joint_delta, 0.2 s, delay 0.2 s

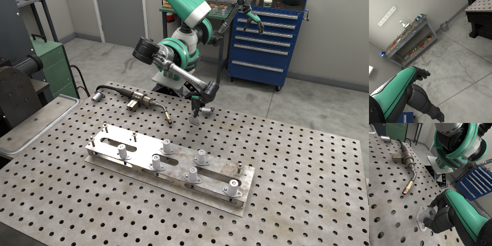R joints 13 123 -22 105 -33 95 54, 289 -429 127, -11 -7 -99, -58 82 1, 14, tips 15 28 124, 15 70 125, 6 45 63, -10 43 56, -22 42 51. L joints 19 56 46 120 69 -115 4, 368 467 230, 0 0 -100, -100 0 0, 96, tips 15 12 123, 21 -106 124, 4 -106 125, -13 -107 122, -28 -104 102. Torso joints 213. Base. Camera 644 -1381 916, -30 70 -64, 92 39 0

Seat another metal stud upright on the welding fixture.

R500497495494498503493486t502517495i502483496m500500501r500500500l500500500 L503503496507503498509500 B500520499
